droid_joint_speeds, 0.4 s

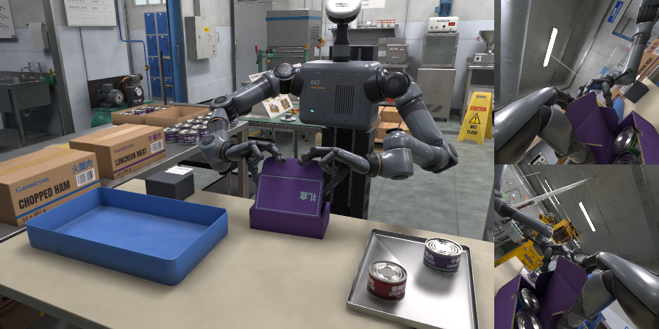R joints 56 46 -70 72 6 45 49, 651 9 1001, 31 77 -56, -7 60 80, 90, tips 17 -6 124, 28 100 125, 6 100 125, -13 40 66. L joints 16 38 -5 105 108 -42 -69, 629 137 1001, 56 -61 -56, -17 58 -80, 87, tips 17 4 124, 28 -100 125, 6 -100 125, -13 -40 67. Torso joints 635. Base. Camera 1543 490 1371, -80 -50 -32, -52 85 -2

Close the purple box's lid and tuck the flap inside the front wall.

[0.35, -0.13, -0.39, -0.53, -0.25, 0.71, 0.11, 0.08, 0.001, -0.003, 0.000, 0.000, 0.000, 0.000, 0.000, 0.000, 0.000, 0.000, 0.000, 0.000, 0.21, 0.08, -0.02, -0.28, 0.19, -0.67, -0.31, 0.11, 0.000, 0.000, 0.000, 0.000, 0.000, 0.000, 0.000, 0.000, 0.000, 0.000, 0.000, 0.000, 0.000, 0.000, 0.000, 0.000]
